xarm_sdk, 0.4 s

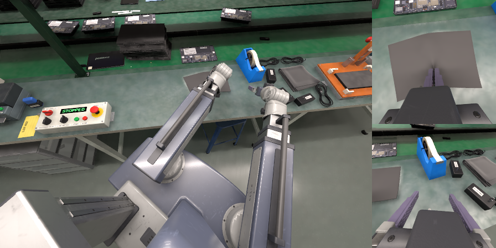R 652 48 83, 69 32 -65, 42 -91 0, 80. L 558 289 30, 35 35 -87, 71 -71 0, 3. Camera 10 39 678, 35 28 -89, 62 -79 0
right.set_servo_cartesian([651.8, 48.3, 82.5, -179.8, -49.6, 24.8])
right.set_gripper_position(850)
left.set_servo_cartesian([558.4, 288.6, 30.1, -179.9, -29.8, 44.9])
left.set_gripper_position(37)

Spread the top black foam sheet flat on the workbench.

right.set_servo_cartesian([652.3, 47.7, 76.8, -179.8, -50.0, 24.8])
left.set_servo_cartesian([558.4, 288.7, 24.3, -179.9, -30.4, 44.8])
left.set_gripper_position(462)
